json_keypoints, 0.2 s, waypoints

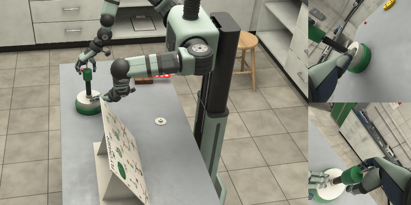R 482 -176 216, -2 2 -100, 100 7 -1, 55, tips 13 6 105, 20 73 106, 5 74 105, -8 33 55. L 401 -89 47, 5 -5 -100, -67 74 -7, 25, tips 47 -87 62, 23 -120 82, 3 -129 85, -15 -122 82. Base. Camera 547 1464 1292, -19 -77 -61, -98 21 4
{"right": {"points": [483.8, -178.3, 335.9, 444.5, -178.6, 216.4, 519.6, -173.6, 215.4], "thumb": [12.9, 5.6, 105.0], "index": [19.8, 73.2, 105.6], "middle": [5.3, 73.7, 105.4], "ring": [-8.3, 33.5, 55.2]}, "left": {"points": [395.1, -83.4, 166.8, 386.2, -72.7, 45.6, 416.2, -105.6, 48.7], "thumb": [47.0, -87.3, 62.3], "index": [22.7, -120.2, 81.5], "middle": [3.5, -128.8, 85.5], "ring": [-15.1, -121.9, 81.9]}, "base": [0.0, 0.0, 0.000]}

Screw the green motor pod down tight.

{"right": {"points": [489.6, -177.9, 335.2, 453.6, -193.7, 215.7, 520.4, -159.2, 214.7], "thumb": [13.0, 5.5, 105.0], "index": [19.8, 73.0, 105.6], "middle": [5.3, 73.9, 105.4], "ring": [-8.3, 33.5, 55.3]}, "left": {"points": [398.6, -84.3, 155.9, 388.7, -73.1, 35.9, 408.9, -95.3, 35.9], "index": [22.7, -120.1, 81.7], "middle": [1.9, -104.4, 104.1], "ring": [-15.1, -121.0, 82.4]}}
